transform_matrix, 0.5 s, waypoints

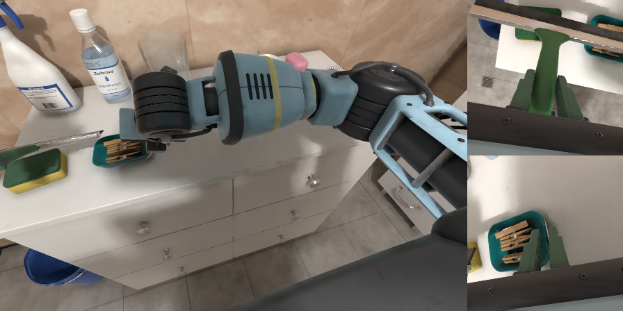R 573 54 891, 59 26 -77, 0 -95 -32, 11. L 478 260 994, 29 2 -96, 1 -100 -2, 30. Camera 210 -22 1231, 60 -18 -78, -29 -96 0
right matrix: 0.810 -0.005 0.587 0.573 -0.192 -0.947 0.256 0.054 0.555 -0.320 -0.768 0.891; gripper: 0.011
left matrix: 0.957 0.008 0.290 0.478 0.003 -1.000 0.017 0.260 0.290 -0.015 -0.957 0.994; gripper: 0.030

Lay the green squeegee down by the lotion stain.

right matrix: 0.827 0.119 0.550 0.538 -0.085 -0.940 0.330 0.001 0.556 -0.320 -0.767 0.952; gripper: 0.024
left matrix: 0.929 -0.152 0.336 0.473 -0.147 -0.988 -0.041 0.202 0.338 -0.011 -0.941 0.985; gripper: 0.000
